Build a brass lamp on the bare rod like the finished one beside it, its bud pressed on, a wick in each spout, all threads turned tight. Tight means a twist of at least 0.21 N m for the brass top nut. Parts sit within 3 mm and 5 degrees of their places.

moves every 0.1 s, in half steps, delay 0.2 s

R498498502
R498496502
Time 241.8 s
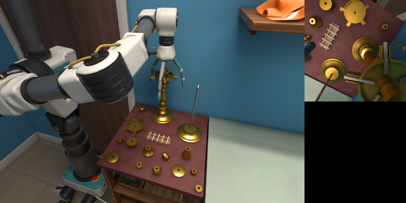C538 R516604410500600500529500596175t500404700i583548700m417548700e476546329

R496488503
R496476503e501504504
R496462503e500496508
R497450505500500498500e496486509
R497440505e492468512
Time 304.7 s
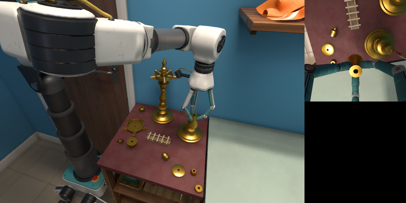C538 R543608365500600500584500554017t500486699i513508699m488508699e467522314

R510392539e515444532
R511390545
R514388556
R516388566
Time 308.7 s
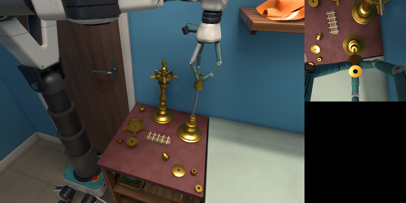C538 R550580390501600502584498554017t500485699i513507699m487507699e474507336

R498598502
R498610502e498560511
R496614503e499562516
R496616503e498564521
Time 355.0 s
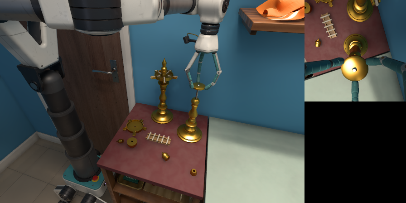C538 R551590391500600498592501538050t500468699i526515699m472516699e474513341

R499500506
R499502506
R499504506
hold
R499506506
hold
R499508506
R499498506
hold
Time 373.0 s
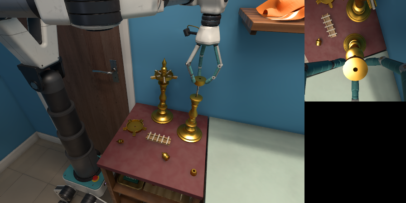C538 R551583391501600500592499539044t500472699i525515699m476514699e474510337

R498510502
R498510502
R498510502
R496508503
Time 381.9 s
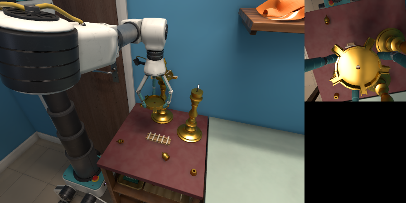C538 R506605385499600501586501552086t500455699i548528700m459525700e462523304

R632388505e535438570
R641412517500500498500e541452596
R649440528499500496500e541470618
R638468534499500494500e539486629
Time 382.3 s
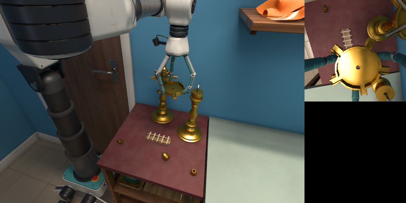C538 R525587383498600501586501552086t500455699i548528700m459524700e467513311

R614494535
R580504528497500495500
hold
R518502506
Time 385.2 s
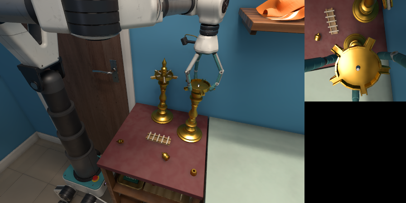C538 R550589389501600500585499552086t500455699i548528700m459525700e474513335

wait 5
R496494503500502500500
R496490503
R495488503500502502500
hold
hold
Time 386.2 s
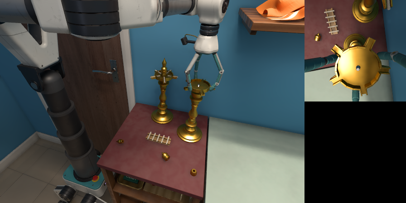C538 R550589389501600501586499551086t500455699i548529700m459525700e474513335

R496496503
R498498502
R496500503
R496502503
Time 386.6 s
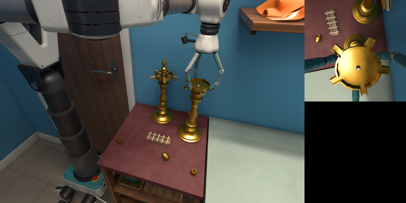C538 R550589389500600501586500551086t500455699i548529700m459525700e474513335

R496502503
R498502502
R498502502
R498504502
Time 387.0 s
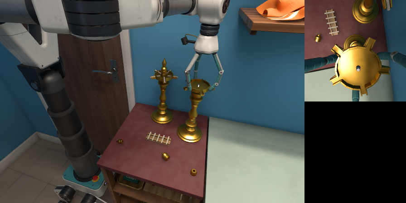C538 R550589389500600501586499551086t500455699i548529700m459525700e474514335

hold
R498496502
Rt500519498i471485496
hold
hold
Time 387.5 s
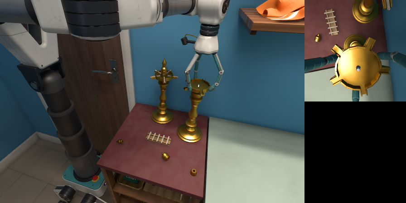C538 R550589389500600501586499551086t500455699i548529700m459525700e474514336

R496496503
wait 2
R496492503
hold
Ri471484495m528486494
R498494502
R498496502m529486494
R498498502
R496500503
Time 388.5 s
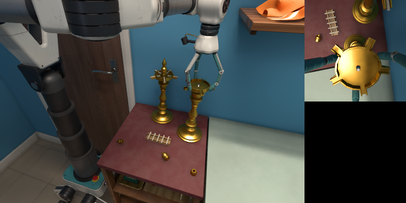C538 R550589389500600501586500551086t500455699i548529700m459525700e474514335

R496500503
R496500503
R496502503
R498504502
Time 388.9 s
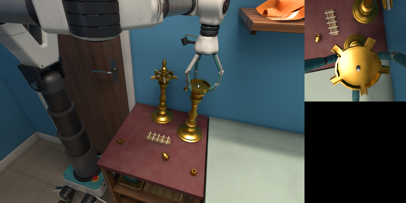C538 R550590389500600501586500551086t500455699i548529699m459525700e474514336

R498506502
R498508502
R496508503
R496508503
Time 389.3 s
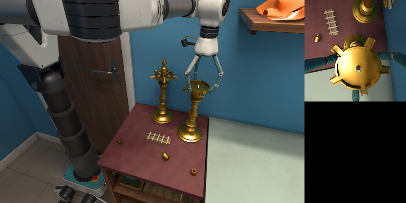C538 R550591389500600501586500551086t500455699i548529699m459525700e474515336

R496508503
R496510503
R498508502
hold
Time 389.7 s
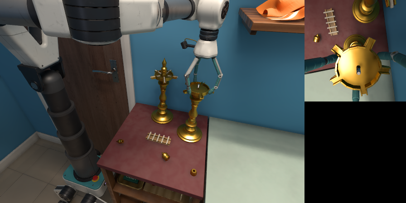C538 R550593389500600501586500551086t500455699i548529699m459525700e474516336

hold
R496498503
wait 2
R496496503t500515498i476488497m523488496
Rt500506500i491495500m509495499
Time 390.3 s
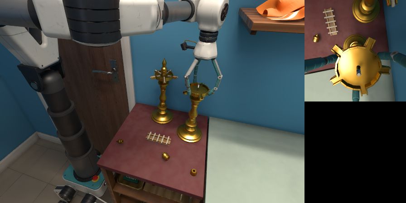C538 R550595389500600501586499551086t500455699i548529699m459525700e474517336

R496486503t500499500i501500500m499500500
R494474501t500499500i501500500m499501500
R491462496t500498500i501501500m499501500
R487456488t500498500i501501500m499501500
R478454472t500494500i504502500m496502500
R469456451t500487500i509504500m491504500e484476432
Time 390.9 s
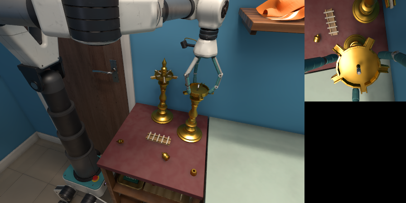C538 R550592389500600501586499551091t500454699i550530699m457527700e474515335

R454468420502498502500t500487500m491504500e475480399
R445488393i504502500
R447516384i499499500m497501500
R458542388500498502500i497498500
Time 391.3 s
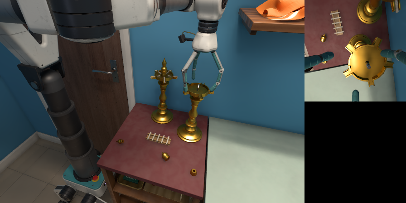C538 R546585382501600501586499551110t500441700i557533700m449530700e472512325

R472574398i496498500
R486602405i497498500
R498620415498500500500e473558461
R509628425e481560479
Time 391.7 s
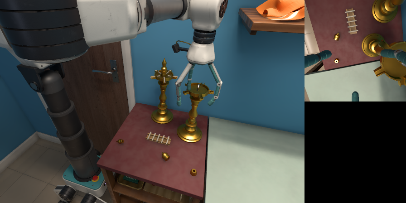C538 R539590364500600502585499552112t500438699i556532700m447531700e465515308

R514634432498502498500e486560493
R517638435
R517646435
R519652437498502498500
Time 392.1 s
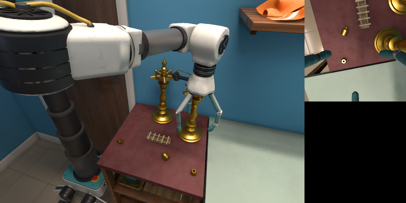C538 R540610351500600502585499552111t500438699i554531700m447531700e462524303

R518658441
R518654449
R514634460e504568558
R509604474
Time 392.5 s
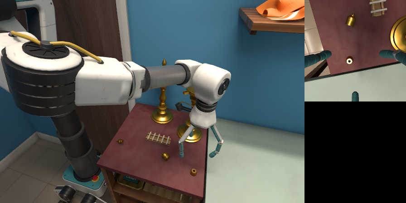C538 R543633341499600501586500551111t500438699i554531700m447531700e461536306

R503564485
hold
R500510500498500498500
hold
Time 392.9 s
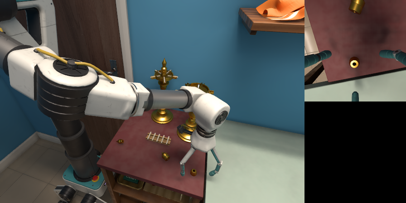C538 R545652336499600501586500551111t500438699i554531700m447531700e461545314

hold
hold
R496498503t500503500i498499500m502499500
R496500503t500509500i493496500m507496500
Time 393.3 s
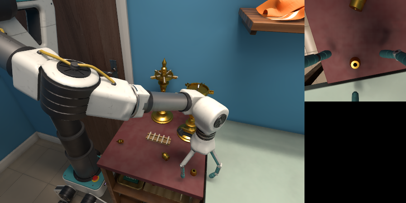C538 R545654335500600500586500551111t500438699i554531700m447531700e461546316

Rt500512500i490494500m510494500
R498502502t500512500i490494500m510494500
R498502502t500512500i490494500m510494500
R498502502t500512500i490494500m510494500
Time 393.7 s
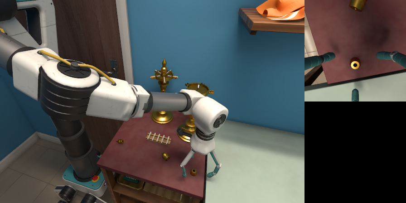C538 R545654335500600500586500551092t500449699i546527700m454527700e461546316

R496502503t500512500i490494500m510494500
R496504503t500512500i490494500m511494500
R496510503t500512500i489494500m511494500
R496516503t500505500i489494500m511494500
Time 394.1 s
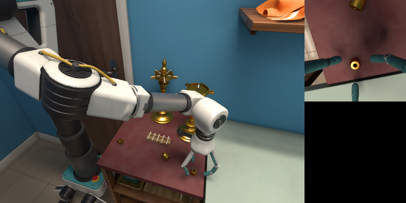C538 R545655335500600500586500551064t500464700i534520700m466519700e461547316

R496526503t500505500i495498500m505497500
R496530503t500503500i495497500m504497500
R498524502t500504499i496498499m504497499
R498514502t500509498i489493497m512493497
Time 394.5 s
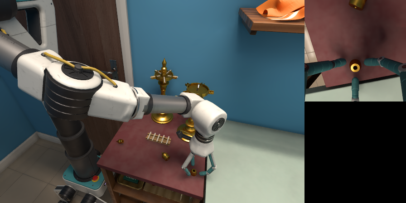C538 R545658335500600500586500551041t500473700i524514700m477513700e461548318

Rt500502499i498499499m503499499
Rt500498501i502501501m497502501
Ri505503502m494504502
Rm496502501
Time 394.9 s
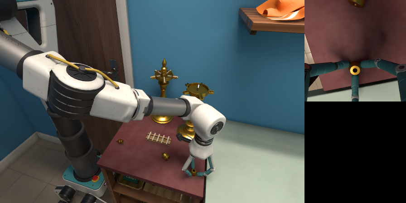C538 R545661335500600500586500551027t500479698i517510698m484509698e461550321

hold
Rm498501500
hold
R496498501
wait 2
Rm501500500
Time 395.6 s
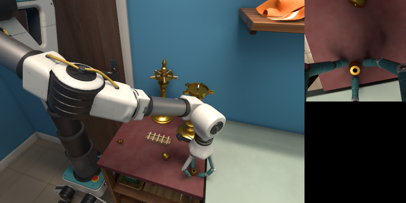C538 R545661335500600500586500551036t500475700i521512699m479512699e461550321

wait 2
Rt500505500i496497500m504497500
hold
Rt500505500m504497500
Rt500505500i496497500m504498500
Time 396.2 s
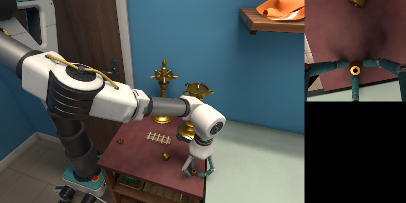C538 R545661335500600500586500551032t500478700i520512699m481511699e461550320

Rt500505500i496498500m504498500
Rt500501500i496498500m504498500
Rt500504498i495497498m505497498
Rt500510496i487492495m512492495
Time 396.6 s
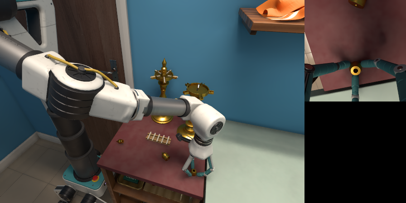C538 R545660335500600500586500551024t500482700i517510700m484509700e461550320

Rt500517494i480489492m519489492
Rt500517494i479488491m520488491
R497484505i480488492m520488492
R498462509
R496428519t500515495
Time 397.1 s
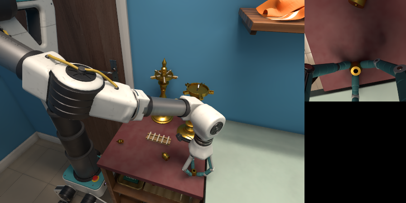C538 R545661335500600500586500551021t500484698i515509699m486509699e461550320

R494392532500500498500e503442446
R493362546
R490346557498500498500
R487342566
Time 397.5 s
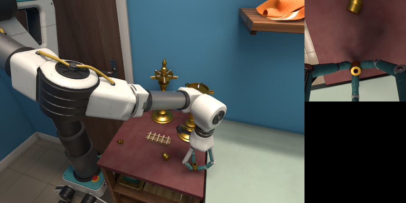C538 R545650338501600500586500551021t500484698i515509699m486509699e461546315

R488340570e512420479
R488340570498500500500
R491340573
R492344577
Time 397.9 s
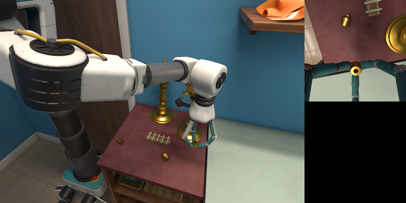C538 R543626348502600499586499551021t500484698i515509699m486509699e462534308

R495346583
R503356593e528430547
R510368606e532432567
R522388622500500502500e539440596
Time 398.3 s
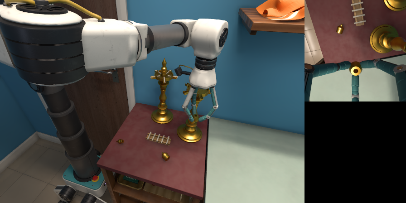C538 R543602359502600498586499551021t500484698i515509699m486509699e465522308

R531414637502500502500e544458623
R536444633e538472631
R533472616
R524488583
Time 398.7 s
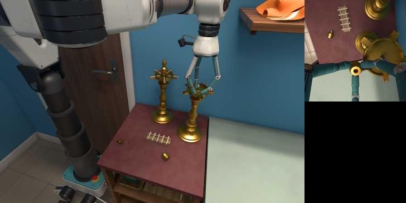C538 R546585378501600499586500551021t500484698i515509699m486509699e471512321

hold
Ri480486492
R499498506
hold
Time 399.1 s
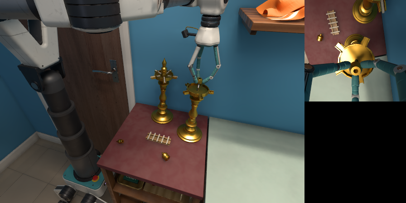C538 R550583390500600499586500551021t500484698i515509699m486509699e474511337

hold
hold
R498504502500500498500
R498508500499500496500
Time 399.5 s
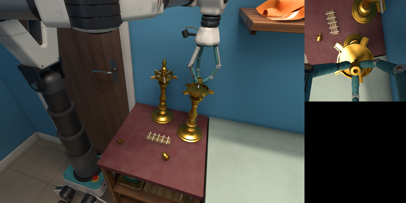C538 R550583391501600499586500551021t500483698i515509699m486509699e474511337

R498512500
R498512500
R496514503
R497514505
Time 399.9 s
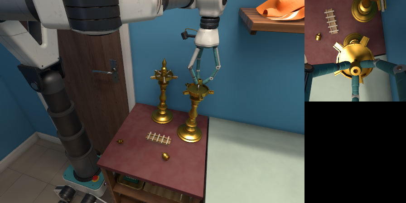C538 R551585390502600499586498551021t500483698i515509699m486509699e474511336

R497514505
R498514502t500515496i480488492m520487492
R498512502
R498510502
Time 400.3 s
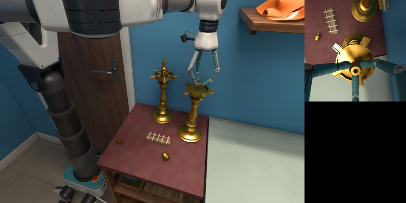C538 R550587390502600499586498551021t500483698i515509699m486509699e474513336

R496508503
R496506503
R496504503
R498502502
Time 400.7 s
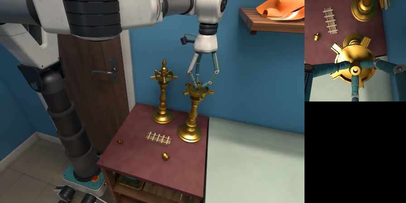C538 R550589390502600499586498551021t500483699i515509699m486508699e474514336

R498502502
R498502502
R498504502
R498504502
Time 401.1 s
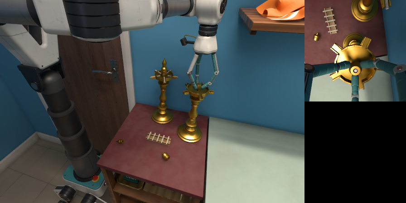C538 R550590390502600499586498551021t500483699i515509699m486508699e474515336

R498506502
R496510503
R496512503
R496512503
